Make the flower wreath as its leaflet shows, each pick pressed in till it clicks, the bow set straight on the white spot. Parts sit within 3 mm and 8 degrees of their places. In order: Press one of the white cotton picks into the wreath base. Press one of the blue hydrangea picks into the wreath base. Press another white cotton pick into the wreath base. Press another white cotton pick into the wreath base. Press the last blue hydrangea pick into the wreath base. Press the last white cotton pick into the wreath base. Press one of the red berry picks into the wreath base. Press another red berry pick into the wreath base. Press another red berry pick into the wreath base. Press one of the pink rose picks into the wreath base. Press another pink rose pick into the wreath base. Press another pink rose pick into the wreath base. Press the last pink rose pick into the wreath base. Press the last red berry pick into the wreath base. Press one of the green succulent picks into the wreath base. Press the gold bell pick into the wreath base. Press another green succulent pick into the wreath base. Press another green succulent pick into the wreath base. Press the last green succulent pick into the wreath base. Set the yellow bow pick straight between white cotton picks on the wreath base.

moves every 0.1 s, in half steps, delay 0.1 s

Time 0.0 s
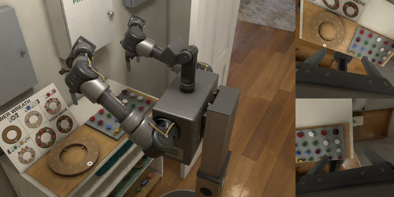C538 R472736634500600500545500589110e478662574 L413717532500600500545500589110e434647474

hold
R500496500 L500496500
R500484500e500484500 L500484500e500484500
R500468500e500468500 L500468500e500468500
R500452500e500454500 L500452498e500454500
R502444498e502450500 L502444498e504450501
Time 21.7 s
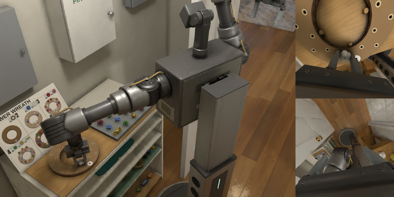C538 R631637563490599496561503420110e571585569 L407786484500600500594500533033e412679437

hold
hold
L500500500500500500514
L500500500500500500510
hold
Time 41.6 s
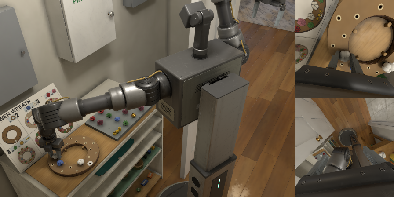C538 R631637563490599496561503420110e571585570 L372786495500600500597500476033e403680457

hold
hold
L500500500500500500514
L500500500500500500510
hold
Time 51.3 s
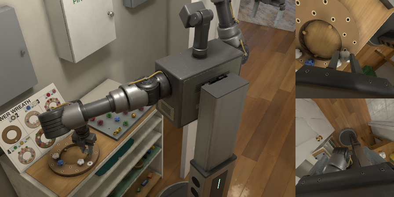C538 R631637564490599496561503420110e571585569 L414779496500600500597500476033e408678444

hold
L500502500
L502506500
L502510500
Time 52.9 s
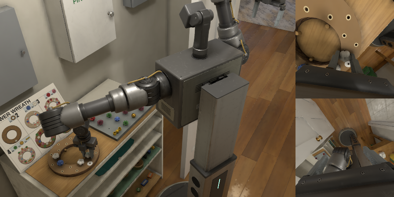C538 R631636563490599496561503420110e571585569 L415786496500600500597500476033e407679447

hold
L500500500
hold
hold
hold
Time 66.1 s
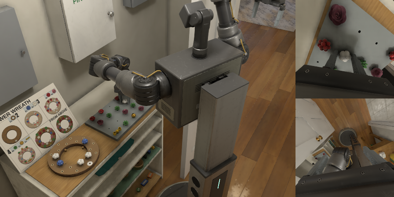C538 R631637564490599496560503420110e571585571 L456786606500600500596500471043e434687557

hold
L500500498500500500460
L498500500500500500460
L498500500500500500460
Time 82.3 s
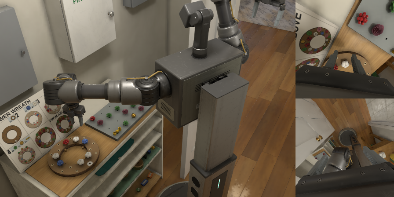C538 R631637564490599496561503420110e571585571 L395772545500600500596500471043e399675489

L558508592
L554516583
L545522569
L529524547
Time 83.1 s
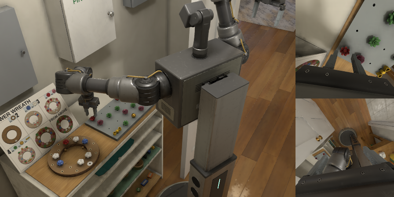C538 R631636563490599496561503420110e571585571 L409778567500600500596500471043e404680514

hold
L500522500
L500542498
L501546496
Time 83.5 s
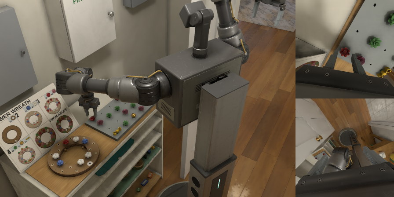C538 R631637563490599496561503420110e571585571 L409781567500600500596500471043e404681514

L498528500
L500514500
L500504500
hold
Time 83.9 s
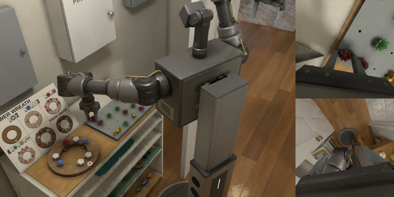C538 R631636563490599496561503420110e571585571 L409786567500600500596500471043e405685515

L500498500500500500460
L500500500500500500460
L500500500500500500460
L500500500500500500463
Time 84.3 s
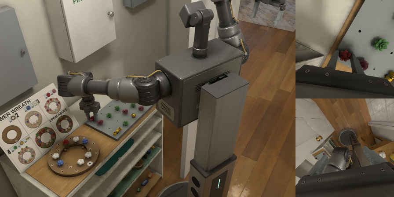C538 R631636563490599496561503420110e571585571 L409786567500600500596500471033e405685515

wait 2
L500496500
L500480500
L498460498e495470497
L493438486
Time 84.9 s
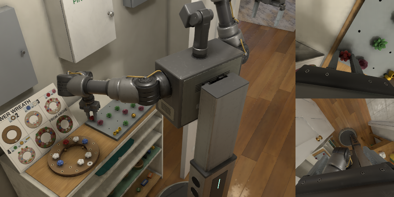C538 R631636563490599496561503420110e571585571 L409784567500600500596500471033e404685515

L481424472
L464430446
L449446420
L439470403
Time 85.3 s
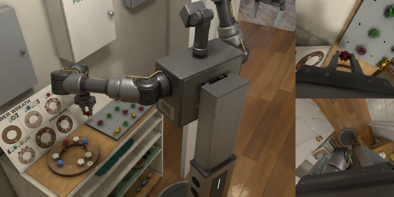C538 R631637564490599496561503420110e571585572 L404770560500600500596500471033e402676507

L436484399
L434496396
L436498399e501492408
L436500399e504494415
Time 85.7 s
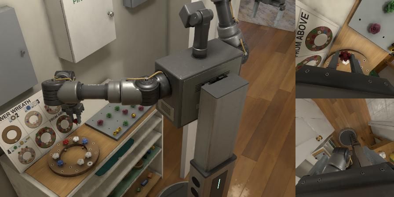C538 R631636563490599496561503420110e571585572 L391768539500600500596500471033e399674487

L436502399e507498420
Re500500498 L436512399
L437524403
L451538422
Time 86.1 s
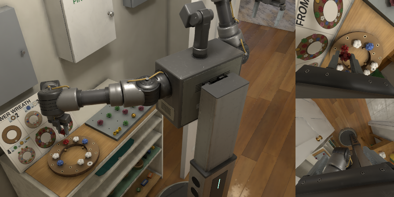C538 R631637563490599496560503420110e571585571 L378769519500600500596500471033e400673470

L463546441
L482542470
L494532489
L500516500
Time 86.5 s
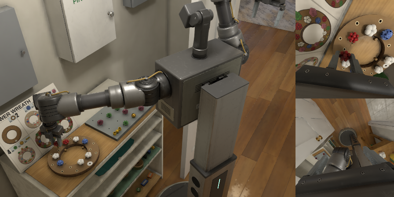C538 R631636563490599496561503420110e571585571 L372777509500600500596500471033e401677465

hold
hold
L500500500
hold
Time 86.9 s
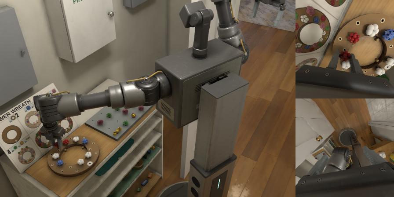C538 R631636563490599496561503420110e571585571 L372779509500600500596500471033e401677465

L500502502
L502506502
L502510500
L500512500
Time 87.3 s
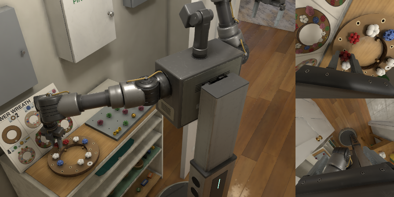C538 R631636563490599496561503420110e571585571 L372780509500600500596500471033e401678466

L500512500
L500512500
L500512500
L500512500
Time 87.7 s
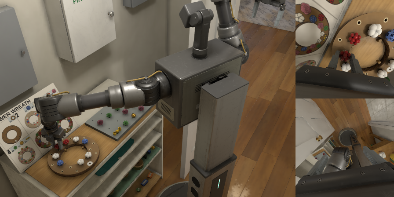C538 R631636563490599496561503420110e571585571 L372782509500600500596500471033e401679466

L500512500
L500512500
L500512500
L500512500
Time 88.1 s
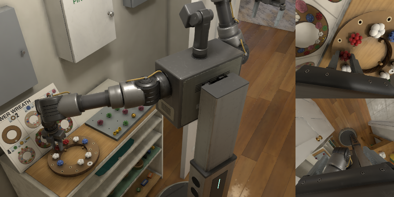C538 R631636563490599496561503420110e571585571 L372785509500600500596500471033e401680467

L500512500
hold
hold
hold
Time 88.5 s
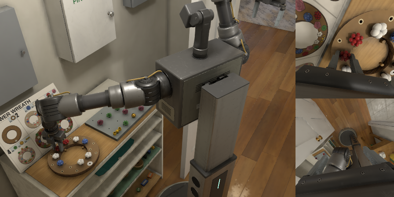C538 R632637563490599496561503420110e571585571 L372786509500600500596500471033e401681468

L498502500
hold
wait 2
L500500500
hold
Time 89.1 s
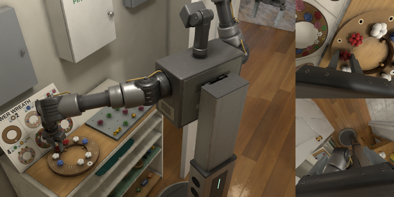C538 R631637563490599496561503420110e571585571 L372786509500600500596500471033e401681468

hold
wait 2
L500500500500500500514
L500500500500500500510
hold
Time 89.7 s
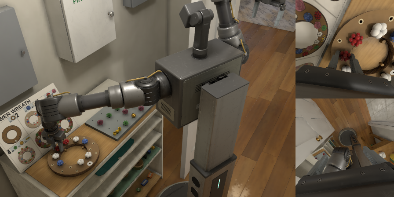C538 R631636563490599496561503420110e571585571 L372786509500600500596500471033e401681468

hold
L500500500
hold
L500492500
L502478502
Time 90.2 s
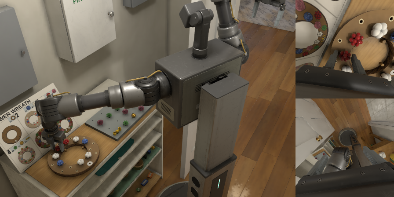C538 R631636563490599496561503420110e571585571 L372786509500600500596500471043e401681468

L506458509
L516442522
L531442545
L548456571
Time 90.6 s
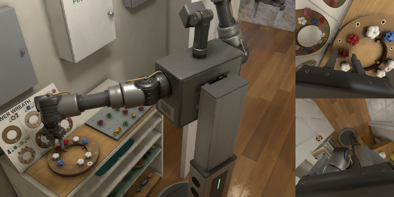C538 R631636563490599496561503420110e571585571 L373779510500600500596500471043e401678466

L561474590
L563488597
L563496597e492496578
L564500595e495496583
